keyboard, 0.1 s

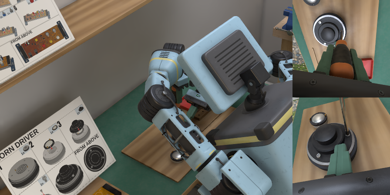R 74 1293 1552, -54 53 -65, -77 -1 64, 0. L 33 1160 1533, 1 100 -1, -51 2 86, 29. Base. Camera 1360, -4 60 80, 100 7 0

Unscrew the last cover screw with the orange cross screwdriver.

L> r4 e1 x29
